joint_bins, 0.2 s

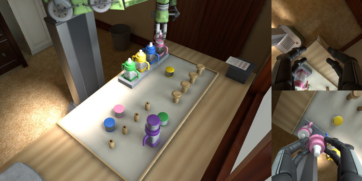R joints -54 10 73 18 135 126 -119, 382 212 197, 0 -1 -100, 62 -79 0, 39, tips 19 -27 146, 18 28 146, -18 28 146, -18 -28 146. L joints 57 -35 76 70 123 144 -68, 264 483 159, 0 0 -100, 69 72 0, 57, tips 18 37 147, 18 -36 147, -18 -37 146, -18 37 147. Torso joints 732. Base. Camera 883 -626 760, -43 54 -72, 78 62 0

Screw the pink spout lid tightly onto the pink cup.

118 144 111 124 134 119 122 48 128 128 128 128 128 128 128 128 128 128 128 128 128 128 128 128 128 128 128 115 128 128 128 128 128 128 128 128 128 128 128 128 128 128 128 128
